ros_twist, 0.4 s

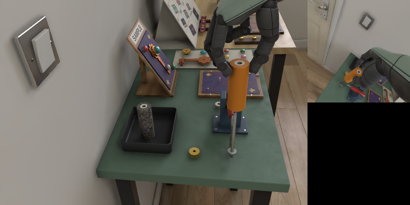R 601 57 259, 0 0 -100, 100 -7 0, 28, tips 20 33 148, 31 79 149, 8 80 150, -13 52 68. Base. Camera 688 538 530, 13 -80 -58, -99 -9 -10

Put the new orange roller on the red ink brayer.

twist: {linear: {x: 0.001, y: 0.000, z: -0.024}, angular: {x: 0.00, y: 0.00, z: 0.04}}
gripper: {position: 0.013}
thumb: {thumb_x: 0.000, thumb_y: 0.000, thumb_z: 0.000}
index: {index_x: 0.000, index_y: 0.000, index_z: 0.000}
middle: {middle_x: 0.000, middle_y: 0.000, middle_z: 0.000}
ring: {ring_x: 0.000, ring_y: 0.000, ring_z: 0.000}
cmd_vel: {linear: {x: 0.000, y: 0.000}, angular: {z: 0.000}}
